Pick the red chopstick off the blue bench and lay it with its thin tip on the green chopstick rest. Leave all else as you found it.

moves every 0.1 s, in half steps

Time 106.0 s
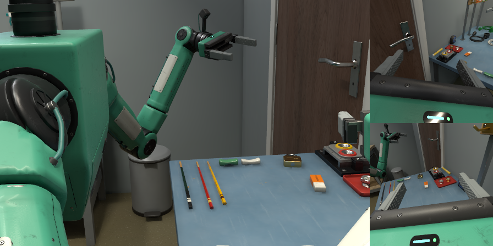C516 R564533365522513597597493479110e482577278 L544531543573509432432525431110e460602553

R497498500 L497498500500500500493
L492502483503502503500
L485508457505506506488
L476514432510510508500
L469520412512514510488
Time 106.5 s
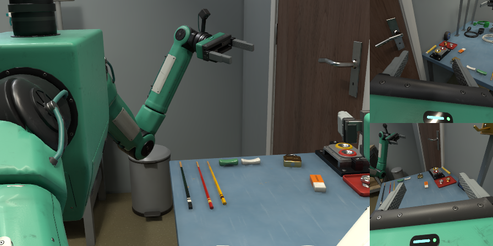C516 R564533365522513597597494479110e482577278 L541533531568517429427525436081e458603553

L466524401512516513500e493502501
L465524399512518513487e499498501
L464526398513518515500e500494506
L463528401515516513488e501492507
L463528403514516512500e507490507
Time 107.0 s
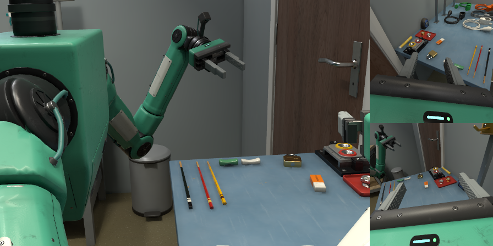C516 R564533365522513597597494479110e482577278 L532541503554534423416521451054e457602554

L463528403512518513488e512488508
L463530403513518515500e521486508
L463532406513516515488e527484505
L465534408512516513500e533486500
L465536408514518512490e541488495
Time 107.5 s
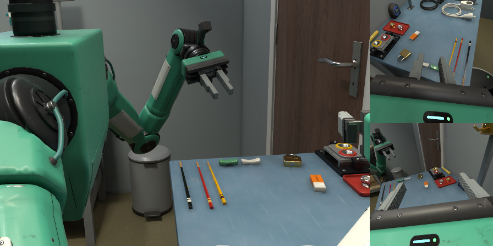C516 R564533365522513597597494479110e482577278 L522551477535550421407514467021e463599556

L465540408514518512500e552490488
L465542408512516513500e556492478
L467544411513516515500e562500467
L469546412513516515500e564506455
L471552415512516513500e555514447
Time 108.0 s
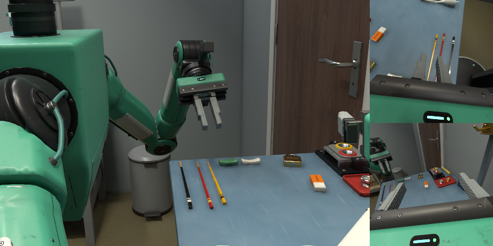C516 R564533365522513597597494479110e482577278 L514562454517562424402505482020e478598549

L470558419512516510500e544524438
L475560431510512508500e521536440
L483556445e495538456
L489548464e480532475
L494536481e476524489
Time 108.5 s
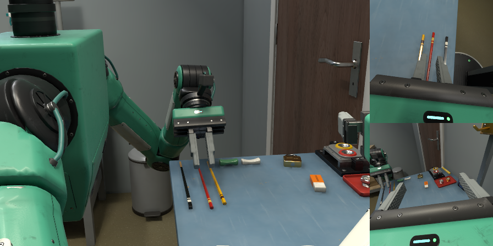C516 R564533365522513597597494479110e482577278 L509579436507568427400500491020e481607536

L499520493
L499508499
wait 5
L497498503
hold
hold
hold
L497502503
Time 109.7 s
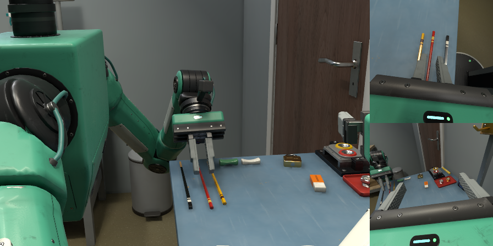C516 R564533365522513597597494479110e482577278 L509581436507568427400501491020e479608536

L496506504
L496508504499502501500
L496508504
L496508504
L497510503
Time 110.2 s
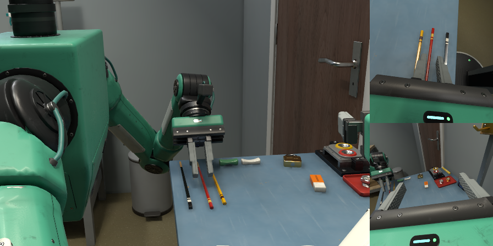C516 R564533365522513597597494479110e482577278 L508583436506568427400500491020e476609537

L499510501
L499508501
L499508501
L499508501
L499508501
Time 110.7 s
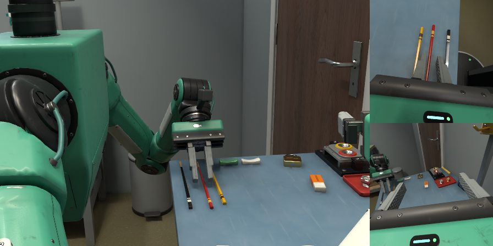C516 R564533365522513597597494479110e482577278 L508586436506568427400500491020e473610538

L499508501
L499506501
L499506501
L499508501
L499508501
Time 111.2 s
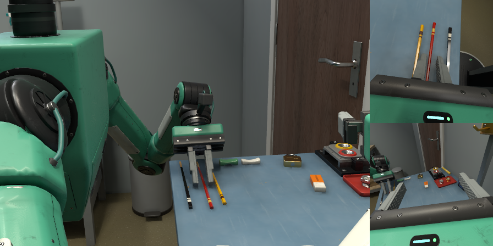C516 R564533365522513597597494479110e482577278 L508588436506568427400500491020e471611538

L499498501
hold
hold
hold
hold
hold
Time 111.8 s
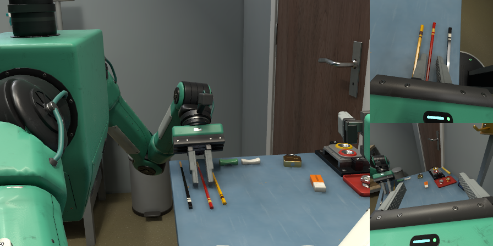C516 R564533365522513597597494479110e482577278 L508588436506568427400500491020e471610538

L499500501500500500480
hold
hold
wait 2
L499498501
L499496501
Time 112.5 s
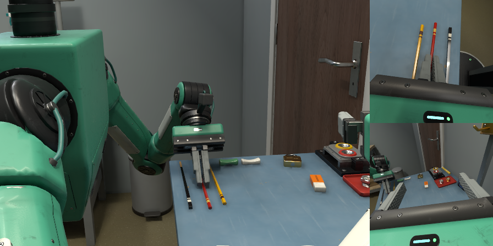C516 R564533365522513597597494479110e482577278 L508588436506568427400500491005e471610538

L499484501
L499472501
L504464502
L507464502
L504476502
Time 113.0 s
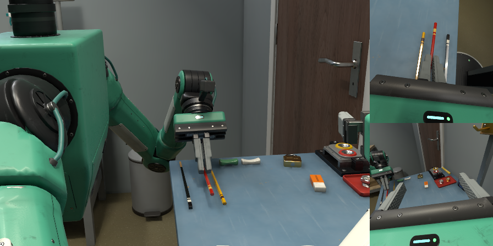C516 R564533365522513597597494479110e482577278 L510580436506568427400500491005e478608537

hold
hold
hold
L515492505503502500500
L534486507506502500500
L552488509506502500500
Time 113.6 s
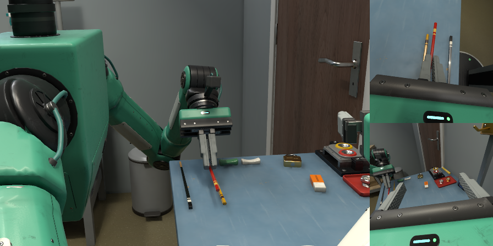C516 R564533365522513597597494479110e482577278 L512579437505569428400500492005e483605536

L562496511507502499500
L553512511507502499500
L535526509
L517528506501500499500
L507524505
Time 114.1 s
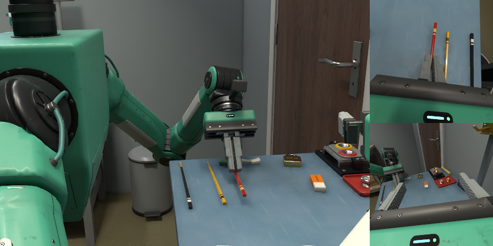C516 R564533365522513597597494479110e482577278 L525583439504572431400500494005e486603536

L501518501
L499512501
L499508501
L499506501
hold
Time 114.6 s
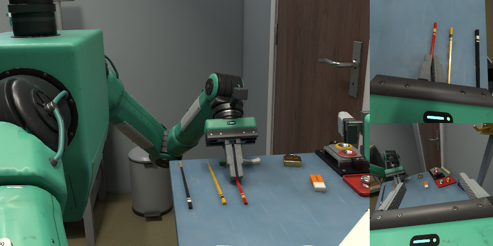C516 R564533365522513597597494479110e482577278 L526586439504572431400500494005e484604537

hold
hold
L497498503500500500518
hold
hold
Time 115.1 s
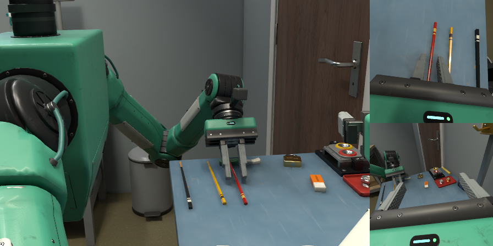C516 R564533365522513597597494479110e482577278 L526586440504572431400500494023e484604537

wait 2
L499494501
L497484503
L498470507
L498454518500500500507
L497440535e524472511
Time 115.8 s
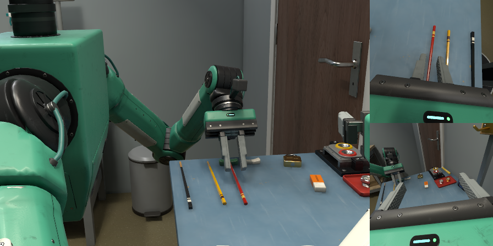C516 R564533365522513597597494479110e482577278 L526582440504572431400500494023e487601538

L495434551500500500529
L494438559
L494444565500500500540
L494448568500500500540e487444566
L494454565500502500540e480442567
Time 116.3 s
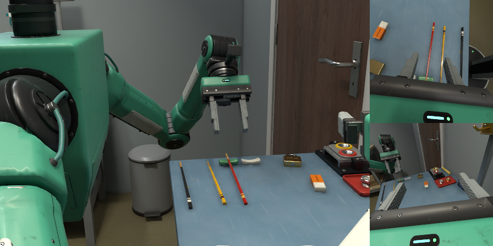C516 R564533365522513597597494479110e482577278 L525564457505572431400500494063e488590549

L495464556500502500526e478454553
L496478537e481470536
L498490515
hold
L497500500
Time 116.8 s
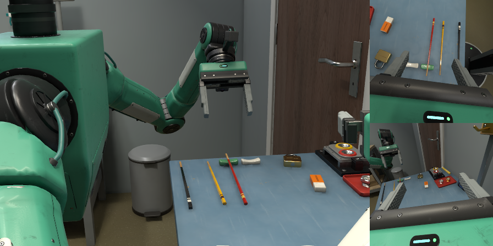C516 R564533365522513597597494479110e482577278 L524559466504572431400500494089e484583558

hold
hold
hold
hold
hold
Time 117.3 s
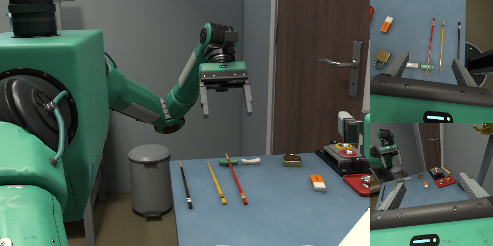C516 R564533365522513597597494479110e482577278 L524559466504572431400500494089e484583558

hold
hold
hold
hold
hold
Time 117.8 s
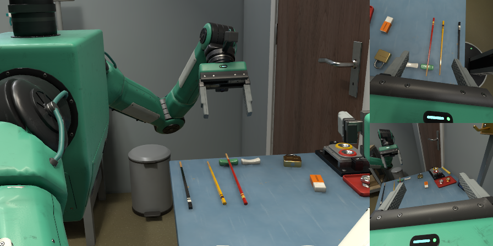C516 R564533365522513597597494479110e482577278 L524559466504572431400500494089e484583558

done
